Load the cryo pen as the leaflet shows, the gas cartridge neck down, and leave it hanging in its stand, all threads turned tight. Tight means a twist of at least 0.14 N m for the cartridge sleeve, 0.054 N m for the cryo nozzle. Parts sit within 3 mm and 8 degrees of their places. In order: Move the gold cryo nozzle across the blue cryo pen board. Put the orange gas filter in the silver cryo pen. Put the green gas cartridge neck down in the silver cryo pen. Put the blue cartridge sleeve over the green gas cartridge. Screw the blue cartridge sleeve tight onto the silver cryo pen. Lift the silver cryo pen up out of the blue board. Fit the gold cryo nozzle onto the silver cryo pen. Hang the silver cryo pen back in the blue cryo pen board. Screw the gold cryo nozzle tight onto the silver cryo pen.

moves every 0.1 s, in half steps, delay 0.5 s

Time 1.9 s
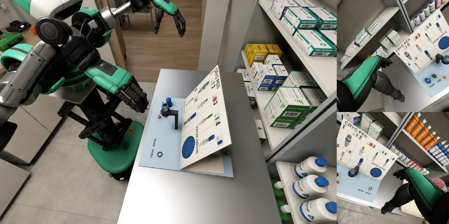C550 R467581333501600501597499474096t515488623i521606624m504606625r487607622l472604602e381580303 L499573428500600500403500525096t515512623i521394624m504394625r487393622l472396602e458563509

hold
B501496501
B503487504
B506475507
B509462511
B511452513
L499500488 B513444516
B515439517
B516437518
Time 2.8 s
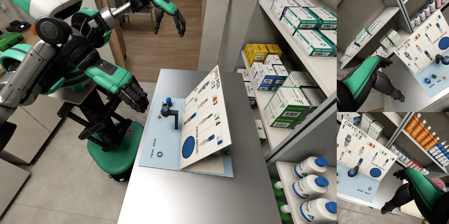C550 R468581330501600500597499475096t515488623i521606624m504606625r487607622l472604602e383580298 L499573426500600499403500524096t515512623i521394624m504394625r487393622l472396602e457563505

B515438518
B514441517
R498498502 B513447515
B511456513
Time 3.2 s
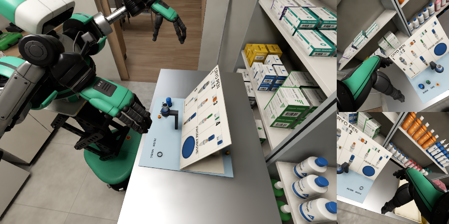C550 R471581310501600501598499480096t515488623i521606624m504606625r487607622l472604602e388580275 L498573407500600500402500520096t515512623i521394624m504394625r487393622l472396602e453563485

B508467510
B504480506
hold
hold
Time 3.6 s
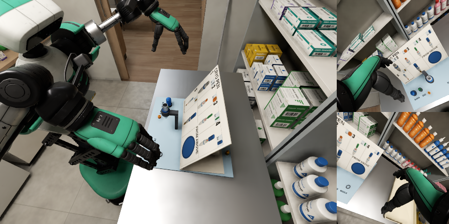C550 R477582288501600501599500485096t515488623i521606624m504606625r487607622l472604602e395580251 L499574387500600500401500515096t515512623i521394624m504394625r487393622l472396602e450563464

hold
hold
hold
hold
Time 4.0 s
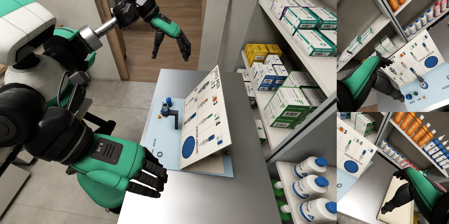C550 R480582280501600501599500487096t515488623i521606624m504606625r487607622l472604602e399580241 L500574379500600500401500513096t515512623i521394624m504394625r487393622l472396602e449563455

hold
hold
hold
hold
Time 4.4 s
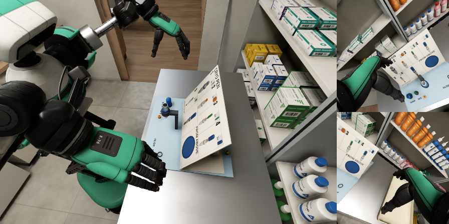C550 R479581282501600501599499487096t515488623i521606624m504606625r487607622l472604602e398580242 L499574381500600500401500513096t515512623i521394624m504394625r487393622l472396602e449563456

Ri501500500r500489501l500498501
Ri502500500m501500500r500458494l502476507
Rm502500500r502436467l506446496
Ri502500500m502500500r503448447l507438468
